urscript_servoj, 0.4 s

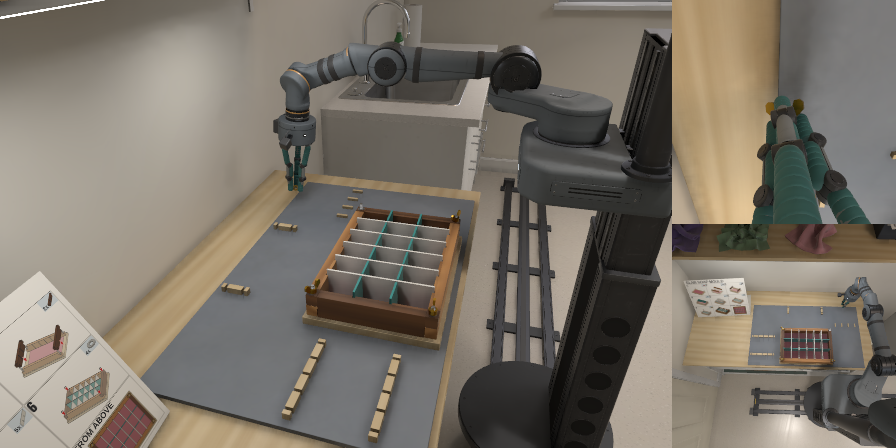R joints 33 -37 80 30 -20 76 27, 737 -45 52, 9 2 -100, -70 -70 -8, 16. Torso joints 853. Base. Camera 205 1134 671, 29 -81 -50, -95 -31 -3
servoj([0.5824, -0.6506, 1.4032, 0.5199, -0.3573, 1.3272, 0.4766])
rq_move(224)
set_torso([0.853])
set_base([0.000, 0.000, 0.0000])

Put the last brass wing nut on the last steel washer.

servoj([0.6440, -0.7484, 1.3733, 0.5693, -0.3526, 1.3057, 0.4159])
rq_move(234)
set_base([0.000, 0.000, -0.0001])
